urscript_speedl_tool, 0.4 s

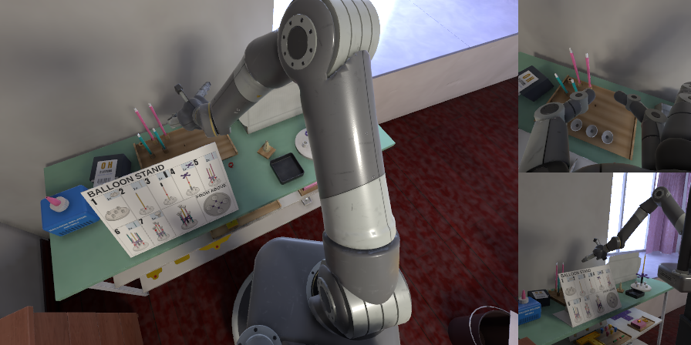R -266 667 618, -55 56 62, 72 -5 69, 33, tips 0 -29 176, 30 124 157, 0 27 178, -30 124 157. Camera 937, 0 87 49, 100 0 0

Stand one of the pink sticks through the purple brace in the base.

speedl(in_tool([0.072, -0.106, 0.185, 0.10, 0.06, -0.06]), a=5)
rq_move(200)
set_thumb([0.000, 0.000, 0.000])
set_index([0.000, 0.000, 0.000])
set_middle([0.000, 0.000, 0.000])
set_ring([0.000, 0.000, 0.000])
